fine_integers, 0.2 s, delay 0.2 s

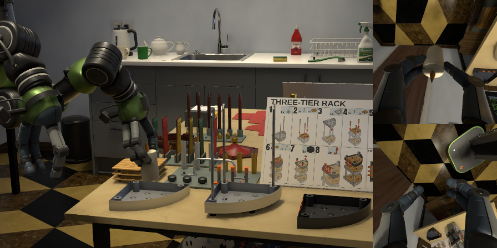R 423 -191 321, 0 0 -100, -89 45 0, 45, tips 0 -31 145, 12 31 147, -12 31 147. L 507 118 263, 32 -10 -94, 11 99 -7, 31, tips 0 24 145, 12 -24 146, -12 -25 146. Base. Camera 969 -1111 639, -28 93 -22, 96 28 -2
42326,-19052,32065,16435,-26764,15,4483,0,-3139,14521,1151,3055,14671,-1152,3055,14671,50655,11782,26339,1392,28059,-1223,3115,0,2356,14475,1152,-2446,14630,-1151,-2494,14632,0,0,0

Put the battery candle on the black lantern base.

42315,-19062,32068,16433,-26762,29,4513,0,-3166,14525,1151,3017,14615,-1151,3017,14615,50636,11775,26357,1392,28065,-1227,1661,0,633,13872,1152,-840,14116,-1152,-959,14168,-10990,263,-21
